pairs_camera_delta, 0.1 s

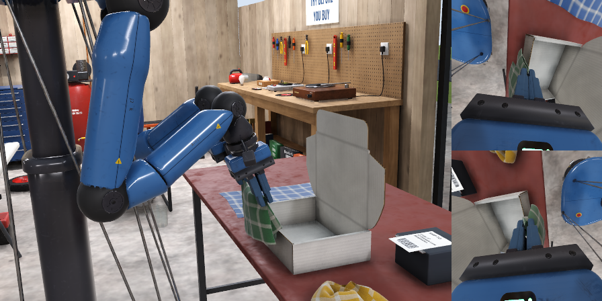R 87 109 1079, 36 89 29, -90 41 -16, 9. L 41 73 1244, 36 89 29, 90 -42 16, 4. Base. Camera 527, -5 -97 -22

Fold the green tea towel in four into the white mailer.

R: position x=+0 y=+0 z=-1 rotation rx=+0.1 ry=+0.0 rz=+0.0 grip=-4 | L: position x=+0 y=+0 z=-1 rotation rx=+0.1 ry=-0.1 rz=+0.0 grip=-4 | base forward=+0 left=+0 turn_left=+0.0
